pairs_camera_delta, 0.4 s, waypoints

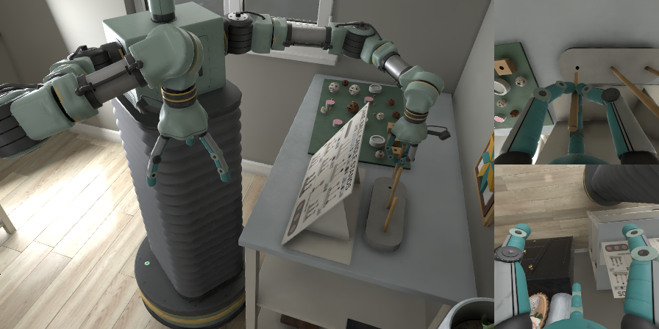R -118 -1 755, 0 76 65, 82 -37 44, 142, tips 0 -82 147, 71 41 147, -71 41 147. L 459 -13 1118, 0 76 65, 15 64 -75, 3, tips 0 8 146, 9 -5 146, -9 -5 146. Base. Camera 857, 0 -76 -65

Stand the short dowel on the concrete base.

R: position x=+0 y=-1 z=+0 | L: position x=-1 y=+7 z=+4 rotation rx=-0.2 ry=+0.0 rz=+0.0 grip=+4 thumb thumb_x=+0 thumb_y=-15 thumb_z=-9 index index_x=-22 index_y=+11 index_z=-15 middle middle_x=+21 middle_y=+11 middle_z=-14 | base forward=+0 left=+0 turn_left=+0.0
